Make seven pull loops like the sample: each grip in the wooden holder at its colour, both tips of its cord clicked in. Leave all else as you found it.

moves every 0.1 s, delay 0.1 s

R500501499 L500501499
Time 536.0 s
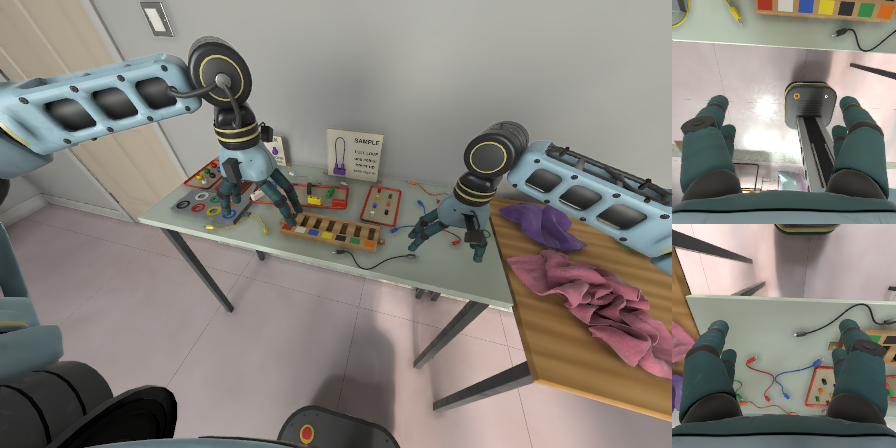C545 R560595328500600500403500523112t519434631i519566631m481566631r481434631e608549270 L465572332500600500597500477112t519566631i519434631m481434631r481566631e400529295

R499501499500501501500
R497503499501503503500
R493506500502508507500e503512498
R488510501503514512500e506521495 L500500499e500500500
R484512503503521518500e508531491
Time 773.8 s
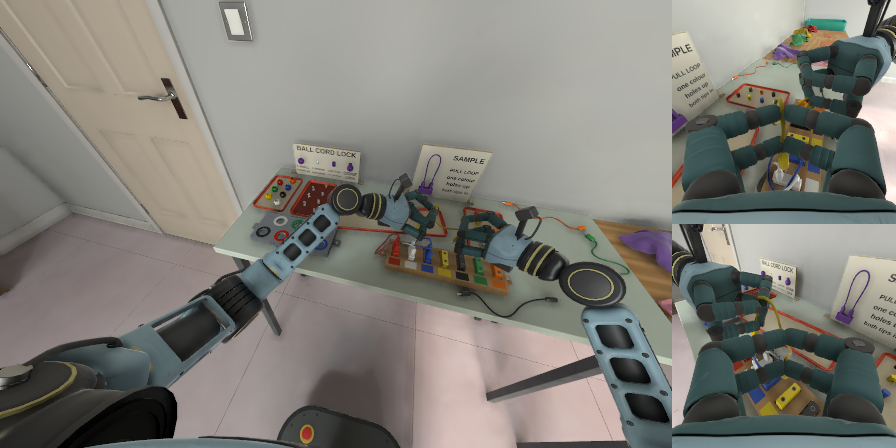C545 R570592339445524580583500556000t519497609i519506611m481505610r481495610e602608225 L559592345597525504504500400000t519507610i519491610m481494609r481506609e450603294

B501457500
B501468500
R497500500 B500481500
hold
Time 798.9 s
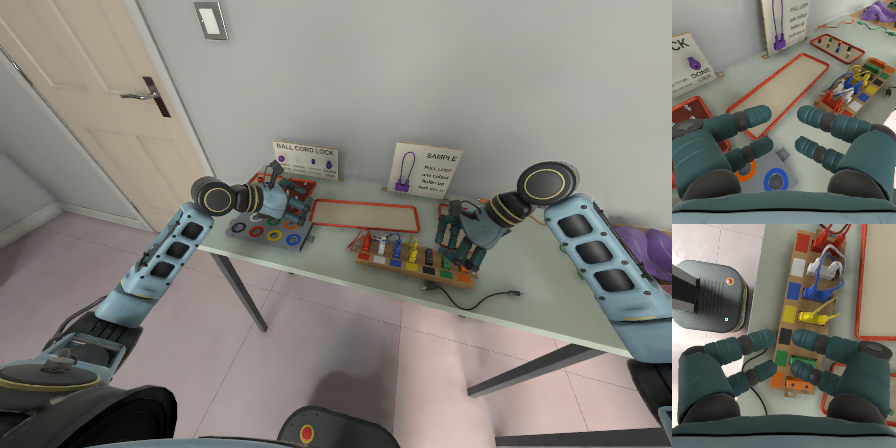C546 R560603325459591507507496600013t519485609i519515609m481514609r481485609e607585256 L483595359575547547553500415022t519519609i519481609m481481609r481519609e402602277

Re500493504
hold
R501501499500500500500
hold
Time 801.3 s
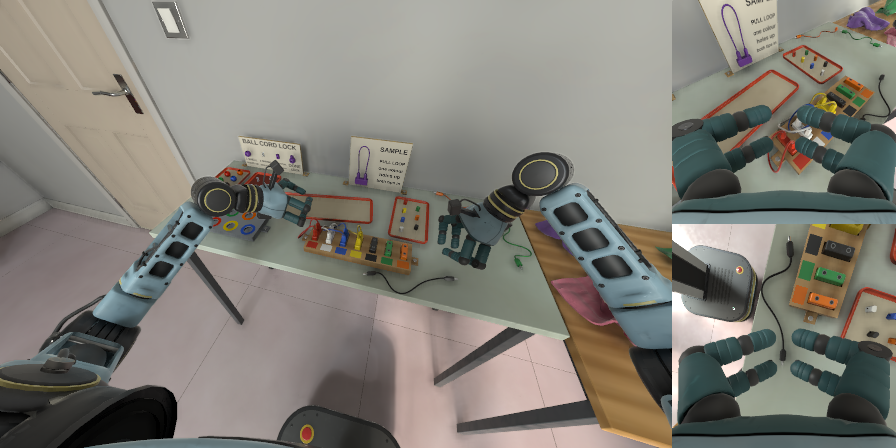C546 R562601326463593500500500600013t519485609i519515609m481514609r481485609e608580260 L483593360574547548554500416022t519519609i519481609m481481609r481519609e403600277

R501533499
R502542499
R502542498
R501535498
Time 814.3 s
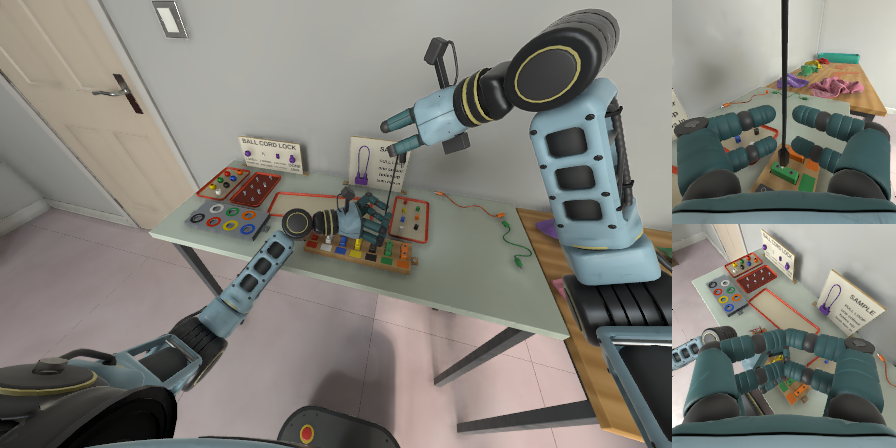C546 R527545347453562563580500560000t519497609i519506610m481506608r481495609e590569279 L534592345599504517517500401013t519514609i519486609m481486609r481515609e435614279

Lt500495500i500505500m500505500r500495500
Lt500495500i500505500m500505500r500495500
Lt500495500i500505500m500505500r500495500
Lt500495500i500505500m500505500r500495500
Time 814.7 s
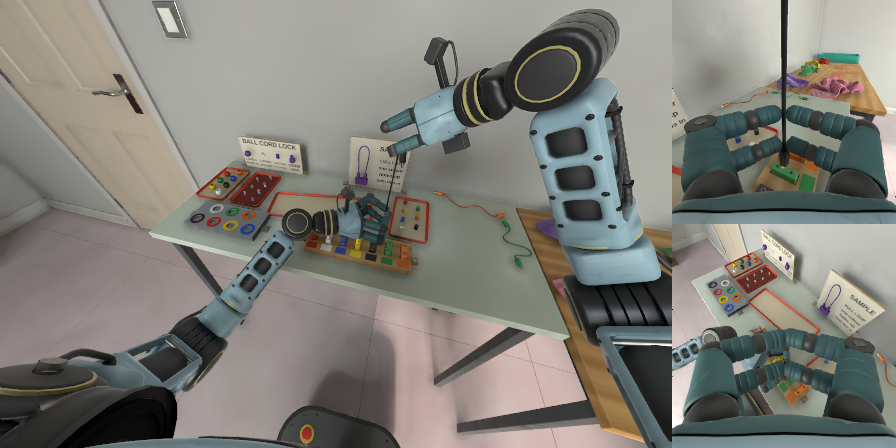C546 R527545347453562563580500560000t519497609i519506610m481506608r481495609e590569279 L534592345599504517517500401002t519508609i519491609m481491609r481509609e435614279

Lt500500499i500501499m500505499r500495499
Lt500496497i500506496m500505497r500495497
Lt500491492i500514489m500513489r500487489
Lt500486488i500519482m500519481r500481481
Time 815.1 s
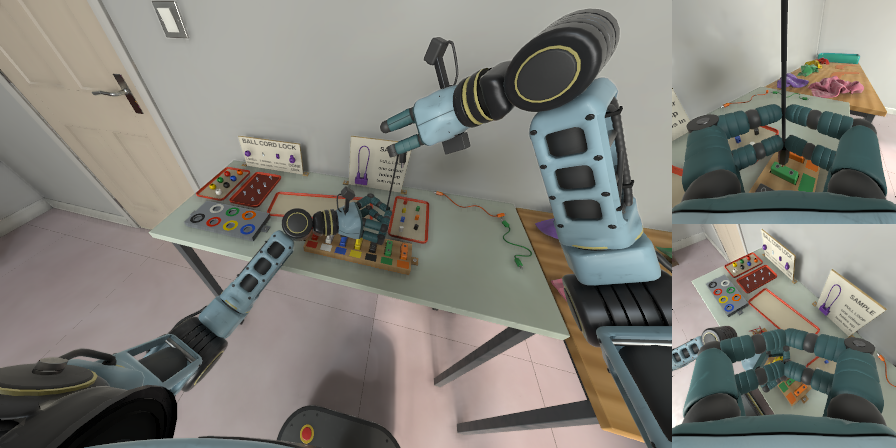C546 R527545347453562563580500560000t519497609i519506610m481506608r481495609e590569279 L534592345599504517517500401001t519508610i519491610m481492611r481508611e435614279

Lt500485487i500521480m500520480r500480480
R502505498501499501500 L498500500t500488490i500517485m500516485r500484485
R507512497503499502500 L496500502500500501500t500491493i500513490m500512490r500488490
R514523496504498504500 L493500504500500503500t500492495i500511492m500509493r500490493
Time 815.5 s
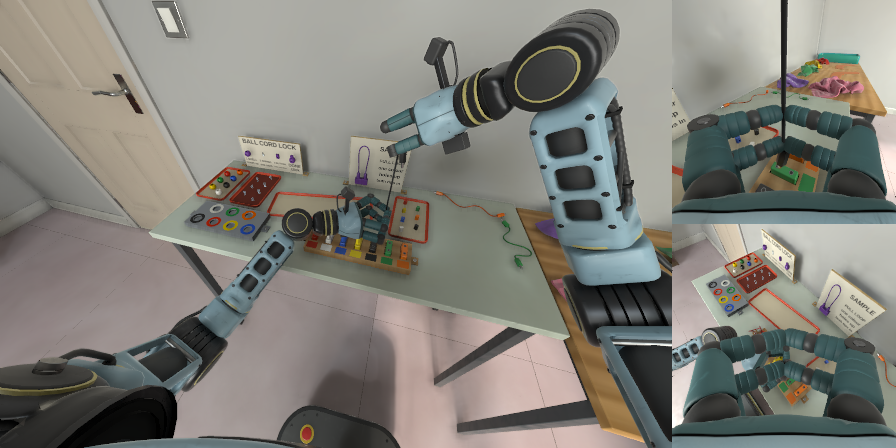C546 R527545347453562563580500560000t519497609i519506610m481506608r481495609e590569279 L534592345599504517517500401000t519507609i519492609m481494609r481507609e435614279

R521534494506496506500 L490499507499499505500
R525542494508495507500 L490499508499499506500
R525546494509495508500 L490499509499499506500
R523548494509495508500 L493500508499499506500t500492494
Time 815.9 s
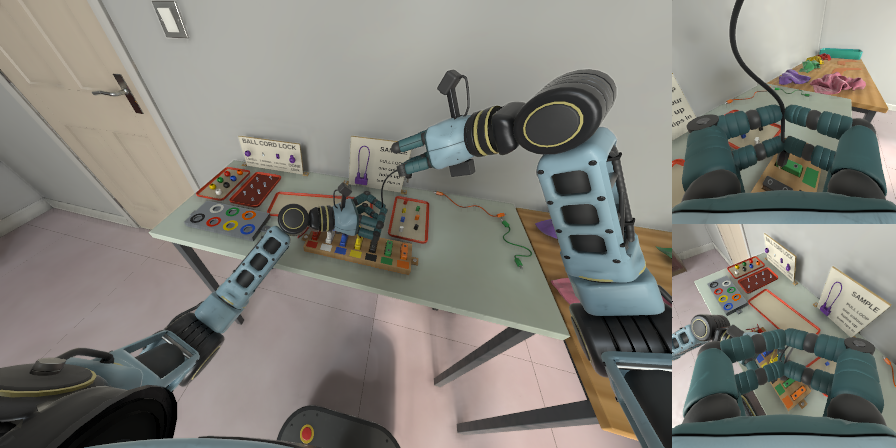C546 R533554346447555565578501563000t519497609i519506610m481506608r481495609e596580271 L531591347598508517517500402000t519507610i519491610m481493609r481507609e433612281

R520548495509496508500e516538452 L495499508499499506500
R518548496509496508500e511534453 L499500506499499506500
R515548497509496508500 L502499505499499506500
R512548498509496508500 L504500504499499506500
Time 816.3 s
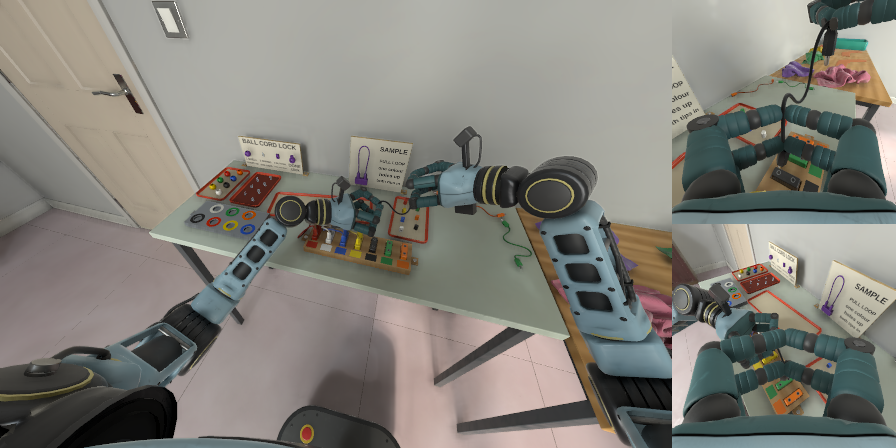C546 R539568345440544567575501566000t519497609i519506610m481506608r481495609e602594255 L529591350597514518518500402000t519507610i519491610m481493609r481507609e431610284

R510548499509496508500 L507500504499499506500
R507546499509497507500 L508505503499499505500
R505542499507498506500 L509513502499499504500
R502537499505498504500 L507523501500499503500
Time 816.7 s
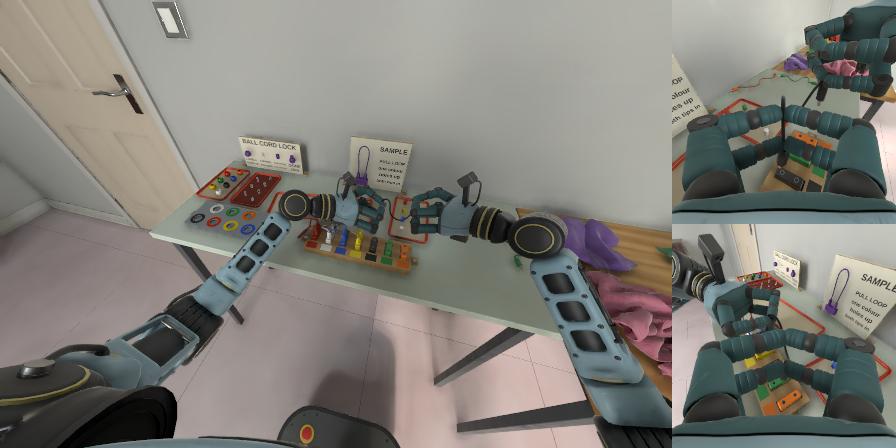C546 R543585345432530567571501571000t519497609i519506610m481506608r481495608e601603243 L531592352596521519519500402000t519507610i519491610m481493609r481507609e432608287

R501534500503499502500 L503529500500499502500
R499530500 L501530499
R499525499 L500526499
R499518499 L500518499
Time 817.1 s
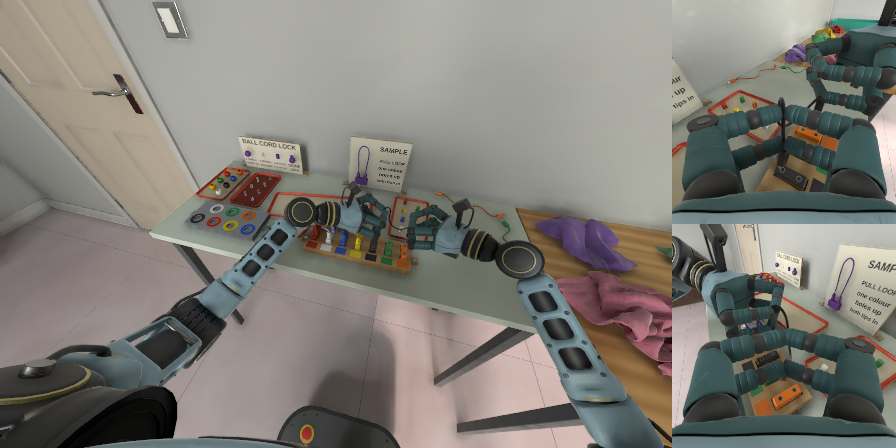C546 R543596345430524568570500572000t519497609i519506610m481506608r481495608e598608237 L533600352595524520520500402000t519507610i519491610m481493609r481507609e433609286

L499510499
hold
hold
L500501499
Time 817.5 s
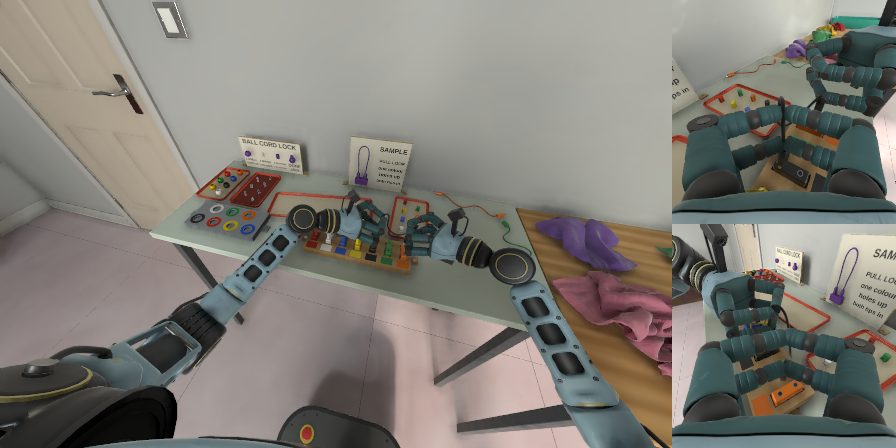C546 R543601345430524568570500572000t519497609i519506610m481506608r481495608e597609236 L533604352595524520520500402000t519507610i519491610m481493609r481507609e433610284

hold
hold
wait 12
L503502499
L506504498
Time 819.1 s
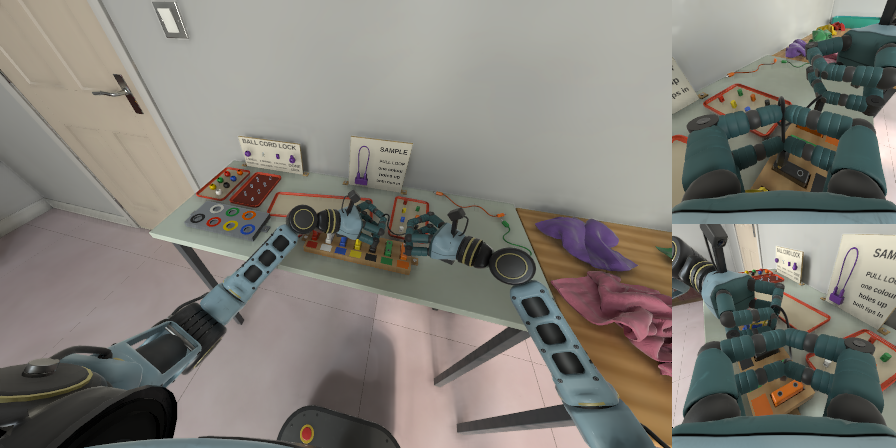C546 R543601345430524568570500572000t519497609i519506610m481506608r481495608e597609236 L533604352595524520520500402000t519507610i519491610m481493609r481507609e434610284

L506506498
L504506498
L502506499
L502506500
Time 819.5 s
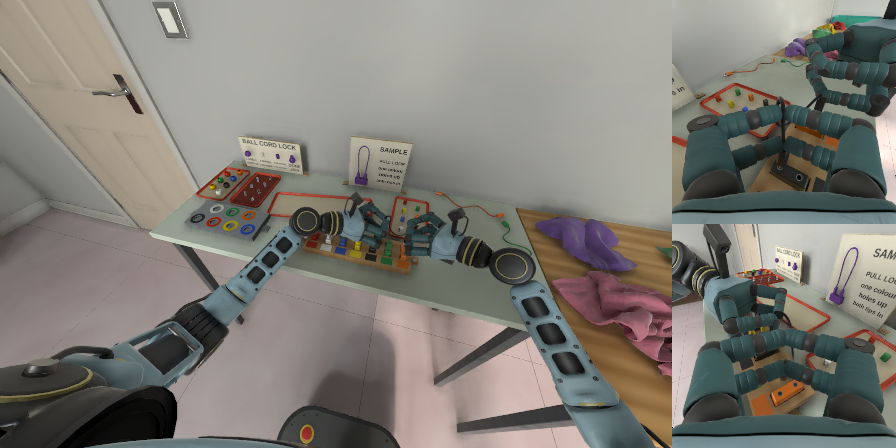C546 R543601345430524568570500572000t519497609i519506610m481506608r481495609e597609236 L535606352595524520520500402000t519507610i519491610m481493609r481507609e435611284

L502506500
L501506500
L500505499
L499504499
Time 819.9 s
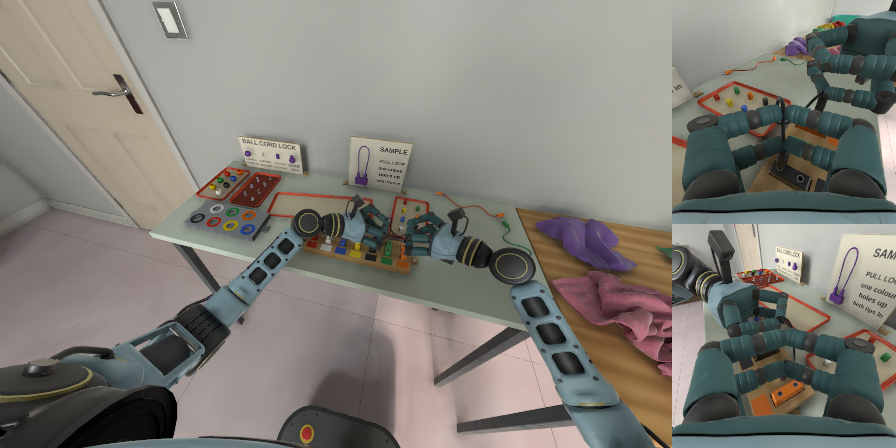C546 R543601345430524568570500572000t519497609i519506610m481506608r481495609e597609236 L535608352595524520520500402000t519507610i519491610m481493609r481507609e435611284

L498503500
L496502501i500512491m500511492r500489492
L495502502t500490493i500514489m500512490r500487490
L494502503t500489491i500516487m500514488r500486488
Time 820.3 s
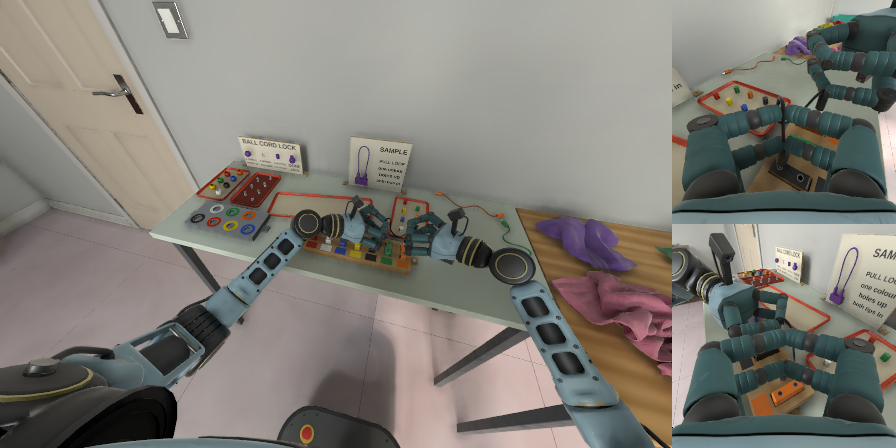C546 R543601345430524568570500572000t519497609i519506610m481506608r481495609e597609236 L535608352595524520520500402000t519507610i519491610m481493609r481507609e435611284

L495502502t500488490i500517485m500516486r500484486
Lt500487489i500519483m500517484r500483484
Lt500486488i500520481m500518482r500481482
hold
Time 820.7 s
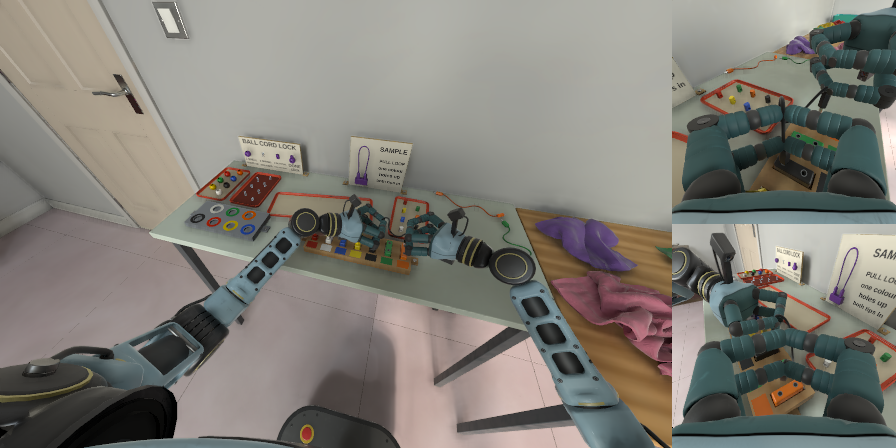C546 R543601345430524568570500572000t519497609i519506610m481506608r481495609e597609236 L534608353595524520520500402000t519507609i519492609m481494609r481507609e435611284

hold
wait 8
L499502500
L498503500
L498506500
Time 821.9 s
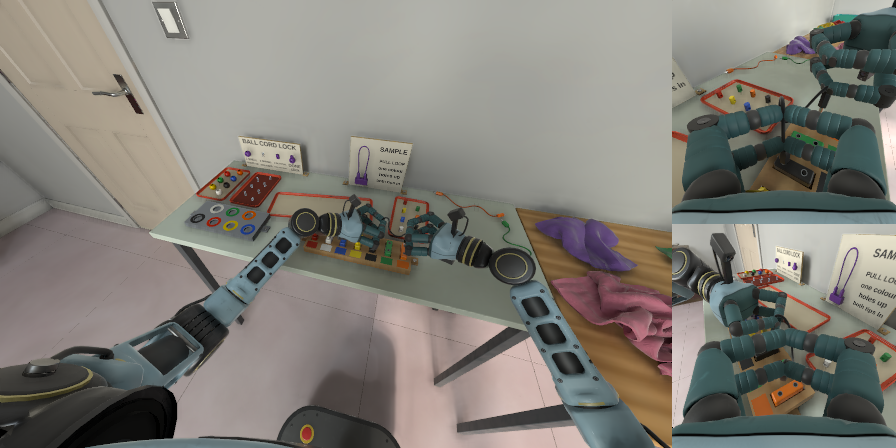C546 R543601345430524568570500572000t519497609i519506610m481506608r481495609e597609236 L534608353595524520520500402000t519507609i519492609m481494609r481507609e435611284

L499509500
L499511499
L500512499
L499512500
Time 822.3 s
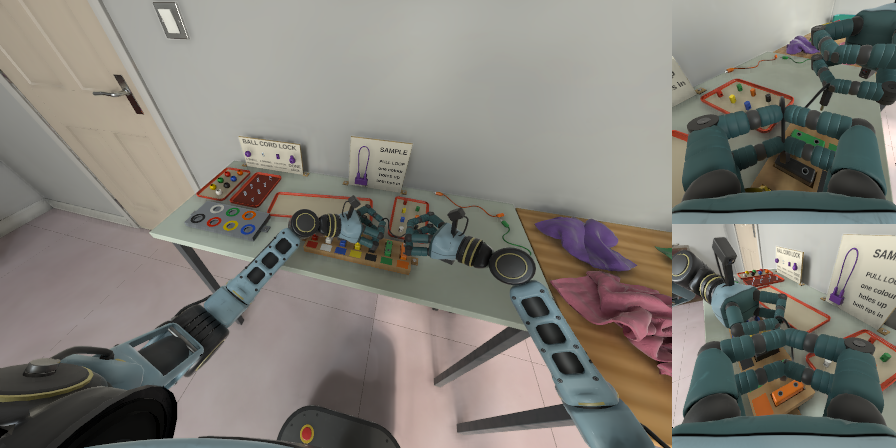C545 R543601345430524568570500572000t519497609i519506610m481506608r481495609e597609236 L533610354595524520520500402000t519507609i519492609m481494609r481507609e435611284

L500509500t500486488m500518482
hold
hold
hold
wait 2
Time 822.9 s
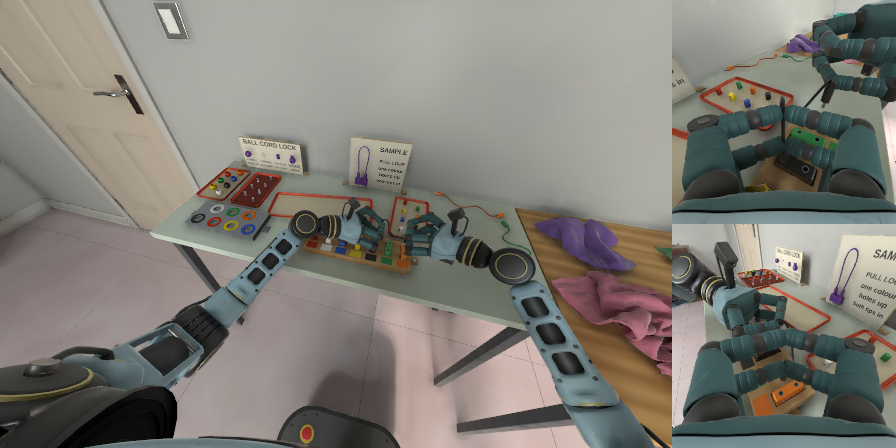C545 R543601345430524568570500572000t519497609i519506610m481506608r481495609e597609236 L533610354595524520521500402000t519507609i519492609m481494609r481507609e435611284

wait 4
L500505500
L500502500t500490490i500517485m500515486r500485486
L500500500t500499495i500505493m500503494r500497494
L500499499t500509499i500493499m500491500r500509500
L500498499t500511500i500489500m500487501r500512501
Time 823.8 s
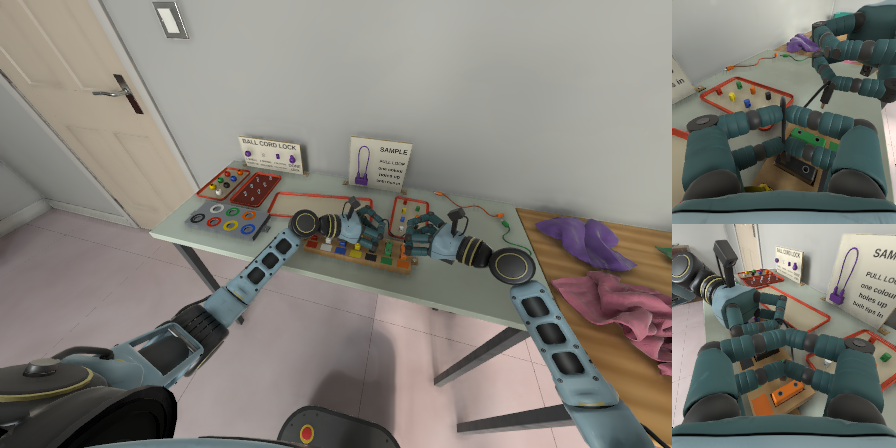C546 R543601345430524568570500572000t519497609i519506610m481506608r481495609e597609236 L533610354595525520521500402000t519508608i519492608m481493608r481507608e435611284

L499498498t500512502i500488502m500487502r500512502
L498496494t500506501i500493501m500492501r500507501
L496494488t500501500i500498500m500498500r500502500
L494490479t500499500
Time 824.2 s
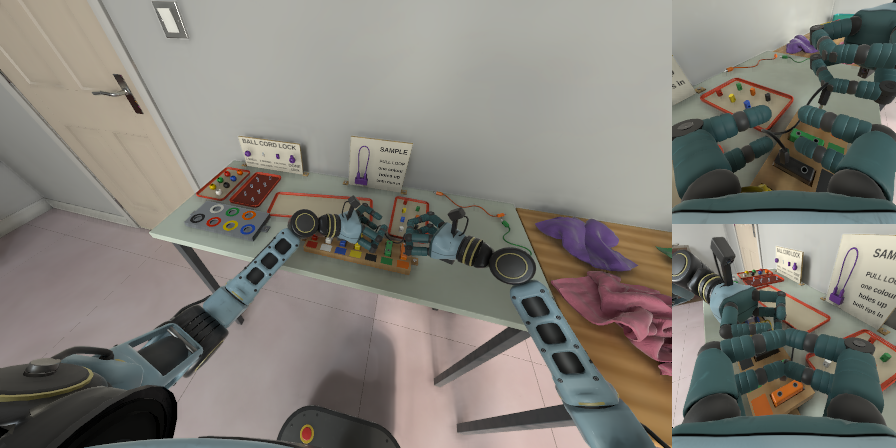C546 R543601345430524568570500572000t519497609i519506610m481506608r481495609e597609236 L533609353595524520521500402023t519520609i519481609m481481609r481519609e434611283

R498500500 L490486474500500500500
R492495507500499500500 L480480478499497502500
R484488516500498500500 L468475487498494505500
R474480527500497500500 L454476501496491507500
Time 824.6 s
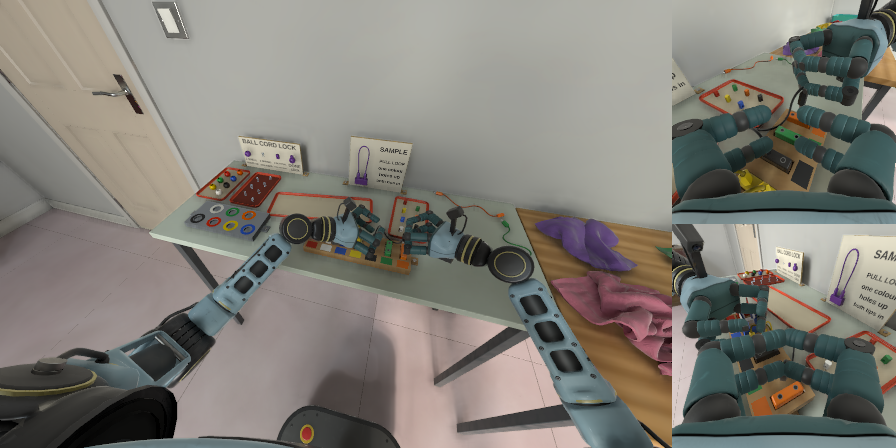C546 R542600346430524567569500572000t519497609i519506610m481506608r481495609e597609237 L529604346594526522522500403021t519519609i519481609m481481609r481519609e429612280

R465475533500496499500 L444480512496489508500
R456477533500496499500 L438486519496487508500
R449482528500496499500 L435489521496486508500
R443493517500496500500 L434490522496485508500
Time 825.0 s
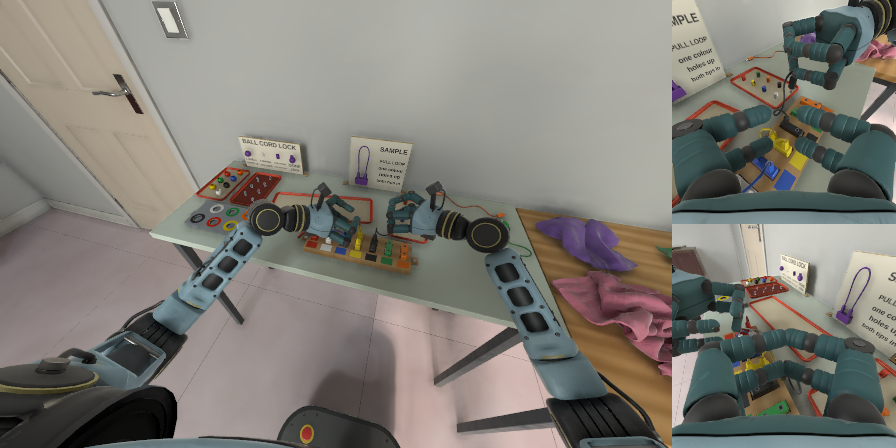C546 R531593356427524564566500575000t519497609i519506610m481506608r481495609e592606250 L511598350588535532535498406021t519519609i519481609m481481609r481519609e418609279

R442503507500496500500 L434491522497485508500
R452513494500495500500 L434491523498484507500
R467519485500495500500 L435491522498484506500
R492521478500496500500 L444492519499486505500
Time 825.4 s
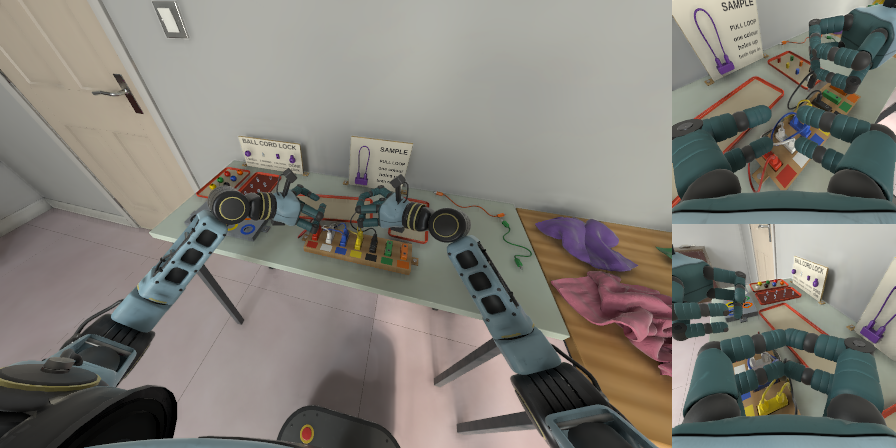C546 R513593359424525560562500578000t519497609i519506610m481506608r481495609e583605259 L489595357578543545550498414021t519519609i519481609m481481609r481519609e407603276

R513520475500496500500 L456494514499489504500
R528518476501497500500 L473496509500493503500
R531518478501497501500
R525517484
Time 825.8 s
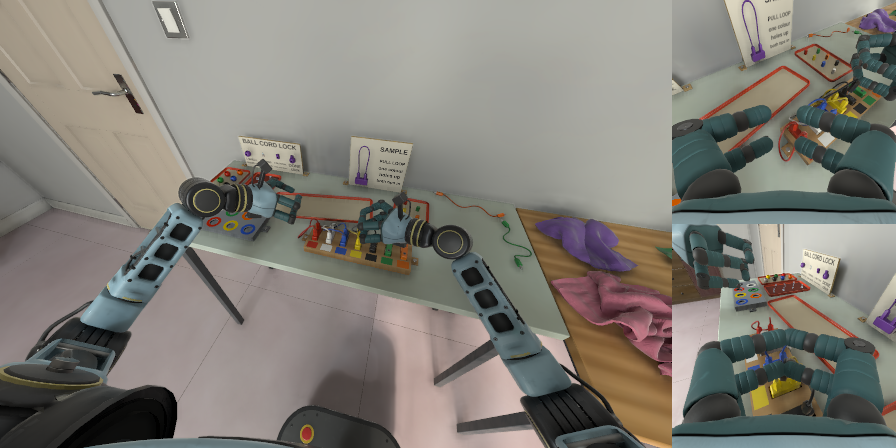C546 R517600351422524557559500581000t519497609i519506610m481506608r481495609e585609252 L476593362571547553560500420021t519519609i519481609m481481609r481519609e401599274

R515515490
R507510496500499500500
R503506498
hold
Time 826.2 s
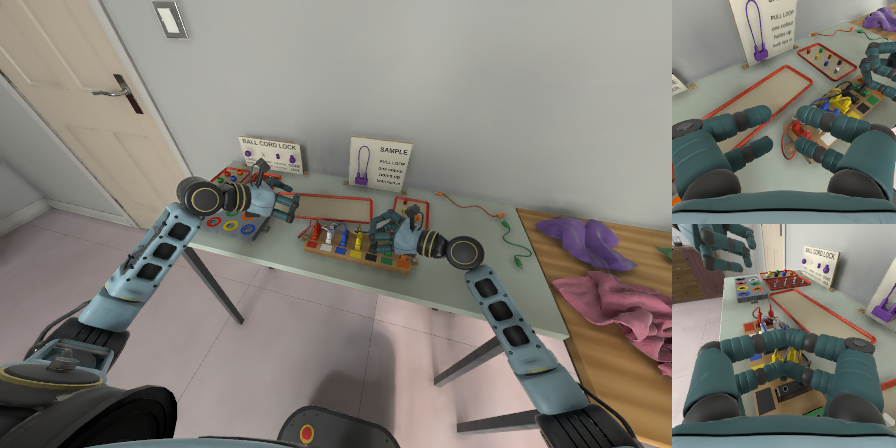C546 R522604348421524556558500582000t519497609i519506610m481506608r481495609e588610247 L475593362570547553560500420021t519519609i519481609m481481609r481519609e400599274

hold
hold
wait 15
R502502498
R504503497
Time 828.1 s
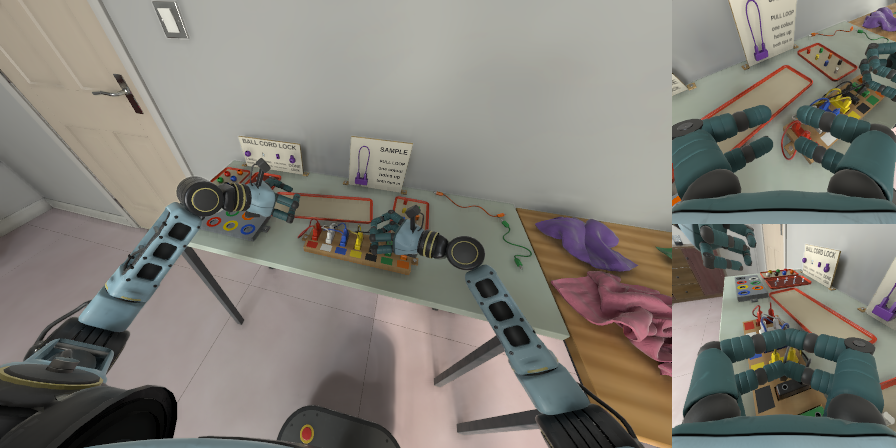C546 R522604348421524556557500582000t519497609i519506610m481506608r481495609e588610247 L475593362570547553560500420021t519519609i519481609m481481609r481519609e400599274

R506504496
R507504496
R504504498
R502504499
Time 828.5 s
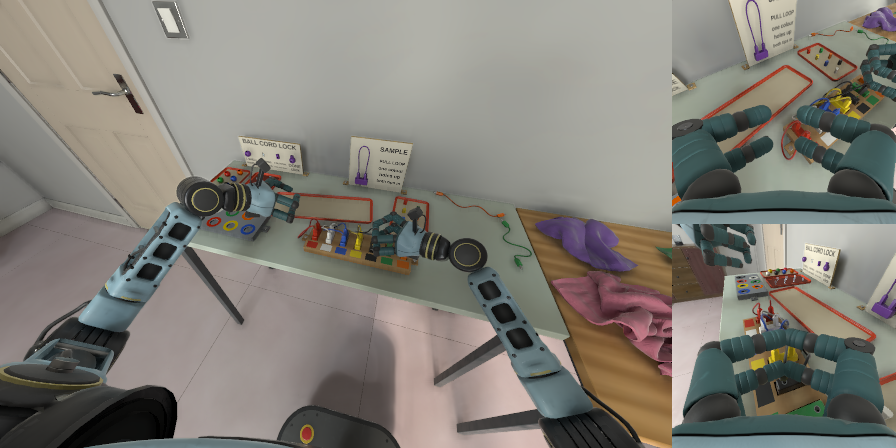C546 R524605347421524556557500582000t519497609i519506610m481506608r481495609e589610245 L475593362570547553560500420021t519519609i519481609m481481609r481519609e400599274

R499505500
R499506500
R498506500
R499506500
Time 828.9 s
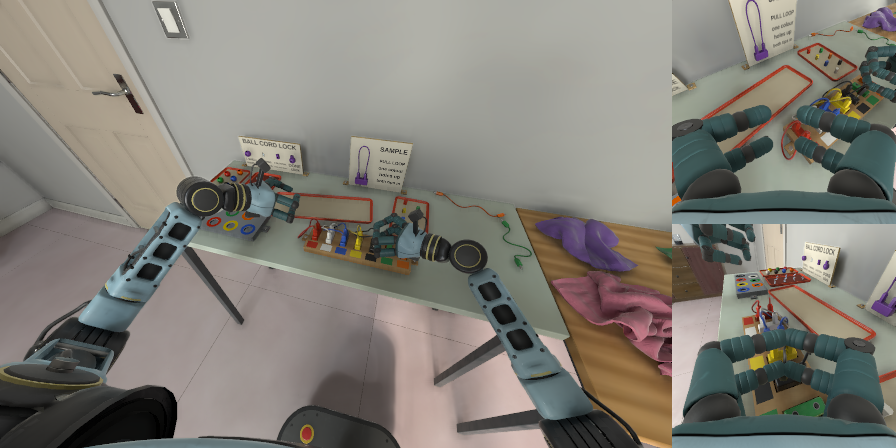C546 R524607347420524556557500582000t519497609i519506610m481506608r481495609e589610245 L475593362570547553560500420021t519519609i519481609m481481609r481519609e400599274

R499505499
R500505499
R499504500
R497503501
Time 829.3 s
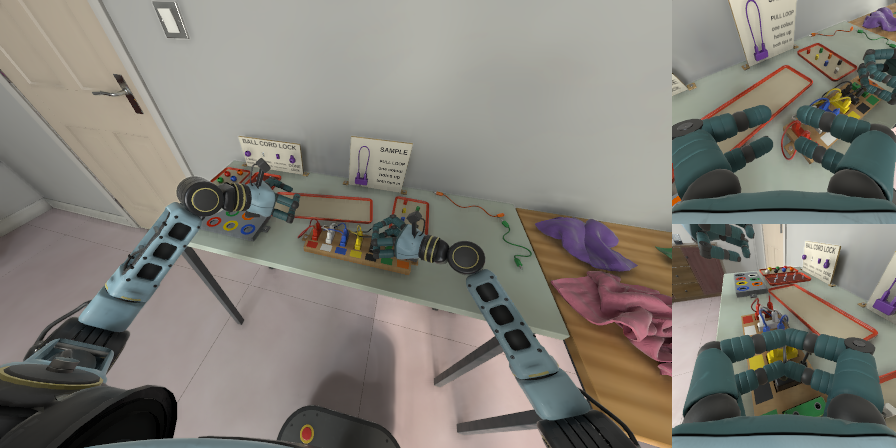C546 R524608348420524556557500582000t519497609i519506610m481506608r481495609e588611245 L475593362570547553560500420021t519519609i519481609m481481609r481519609e400599274

R495502502
R494502502
hold
hold
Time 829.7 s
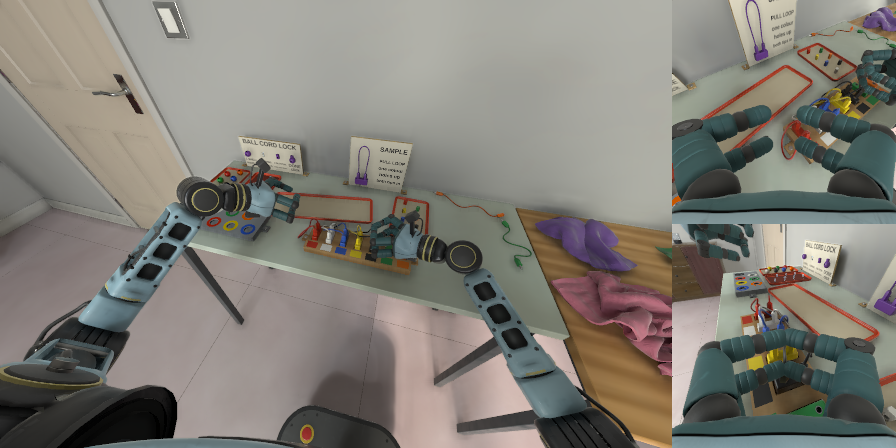C546 R522608348421524556557500582000t519497609i519506610m481506608r481495609e588611246 L475593363570547553560500420021t519519609i519481609m481481609r481519609e400599274

hold
hold
hold
hold
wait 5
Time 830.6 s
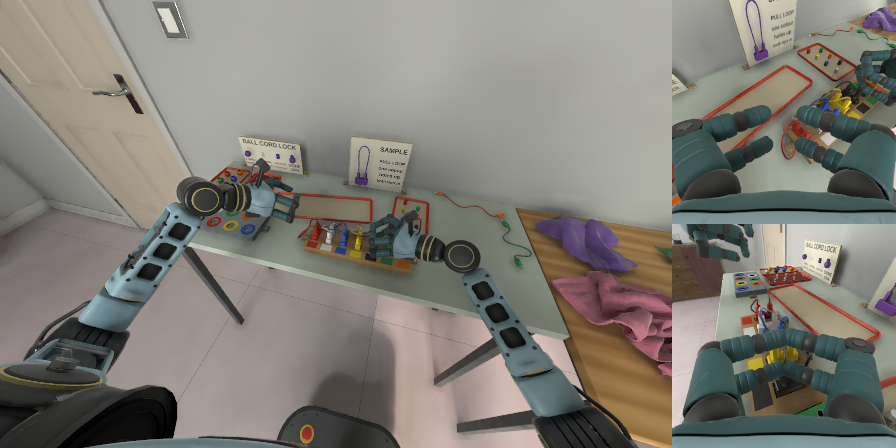C546 R522608349421524556557500582000t519497609i519506610m481506608r481495609e587611246 L475593362570547553560500420021t519519609i519481609m481481609r481519609e400599274

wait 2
R499502500
R498503500
R498506500
R499509499
R500511499
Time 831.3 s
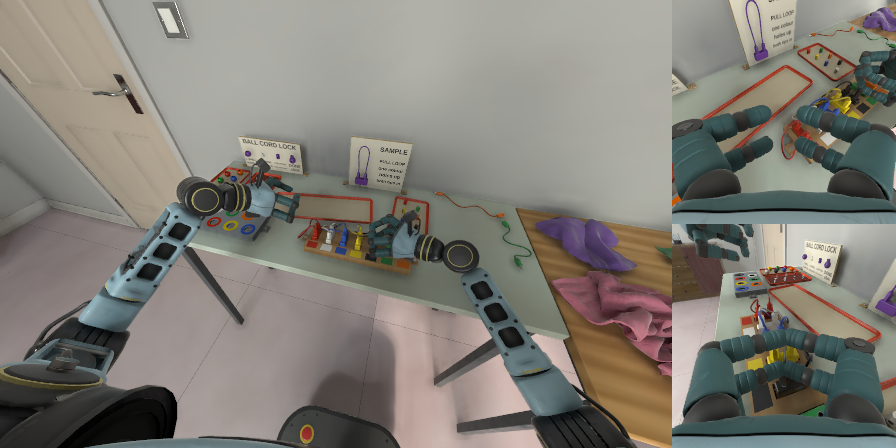C546 R522608349421524556557500582000t519497609i519506610m481506608r481495609e587611246 L475593362570547553560500420021t519519609i519481609m481481609r481519609e400599274

R500512499
R500512499
R500512500
R499509500r500518483
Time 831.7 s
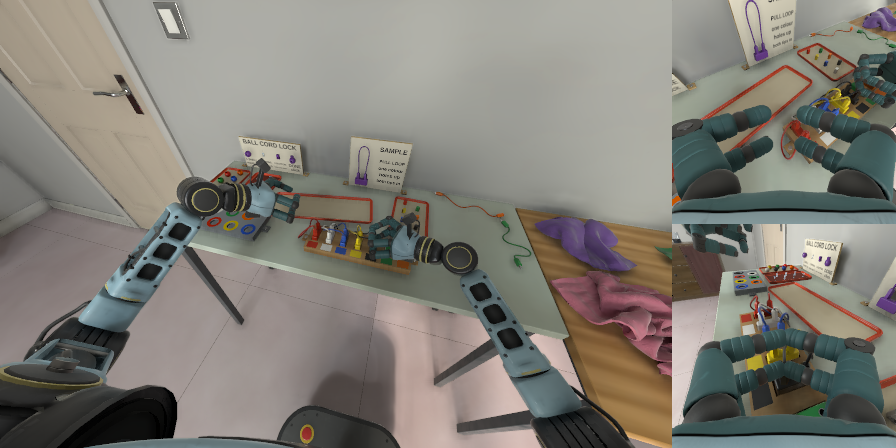C545 R522610349421524556558499582000t519497609i519506610m481506608r481495608e587611246 L475593363570547554560500420021t519519609i519481609m481481609r481519609e400599274

hold
hold
hold
hold
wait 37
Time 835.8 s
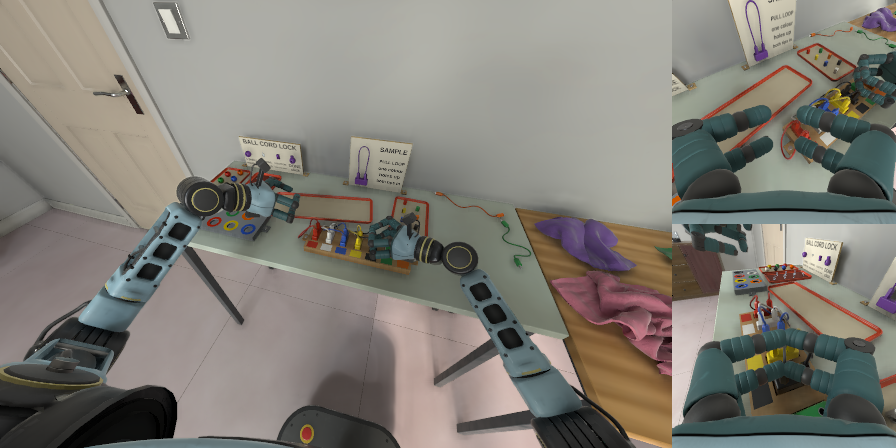C545 R522610349421524556558499582000t519497609i519506610m481506608r481495608e587611247 L475592363570547554560500420021t519519609i519481609m481481609r481519609e400599275

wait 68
R498505500t500512489m500483484 L509502497501502497500
R498502500t500507492i500486485m500488489r500512488 L520503492502505495500
R498500500t500497498i500498494m500499497r500501496 L534504486504510491500
R499499500t500490500i500508498m500508500r500492500 L545503481507513487500
